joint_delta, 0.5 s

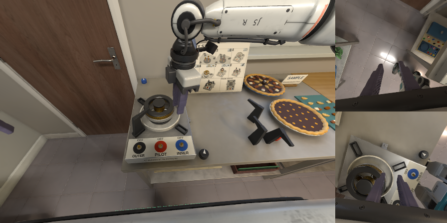R joints 111 24 -99 98 -71 87 -31, 434 -65 186, 0 1 -100, -97 -24 -1, 34. L joints 117 89 -92 112 101 -113 -122, 330 450 228, 0 0 -100, 54 -84 0, 44. Torso joints 388. Base. Camera 147 -5 494, 65 -5 -76, -7 -100 0

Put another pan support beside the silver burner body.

R514691454548477514582500 L500500500501500500501500 B500500500
